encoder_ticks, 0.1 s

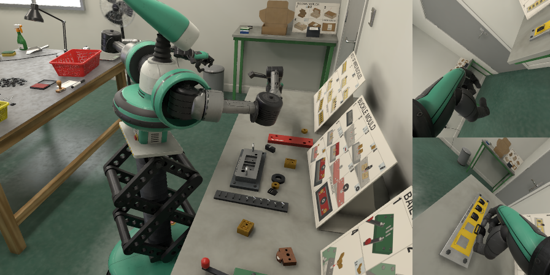R joints 86 17 -78 75 72 -55 5, 604 74 66, 5 4 -100, 61 79 6, 11, tips 17 28 107, 18 64 108, 7 44 65, -10 42 57, -22 42 52. L joints 79 117 -80 133 37 -34 51, 442 468 128, 37 24 -90, -92 -4 -39, 14, tips 17 -27 106, 17 -67 108, 6 -44 74, -10 -40 66, -21 -39 60. Torso joints 222. Base. Camera -275 -1135 731, 35 79 -51, 91 -41 -1
3029,2245,1162,2904,2872,1427,2101,11,17,28,107,18,64,108,7,44,65,-10,42,57,-22,42,52,2951,3378,1137,3559,2473,1663,2634,14,17,-27,106,17,-67,108,6,-44,74,-10,-40,66,-21,-39,60,222,0,0,2048

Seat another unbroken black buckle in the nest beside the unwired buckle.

3013,2182,1149,2819,2864,1432,2098,0,17,31,106,19,59,106,7,44,65,-10,42,57,-21,42,52,2951,3379,1138,3560,2473,1663,2634,14,17,-27,106,17,-67,108,6,-44,74,-10,-40,66,-21,-39,60,222,0,0,2048
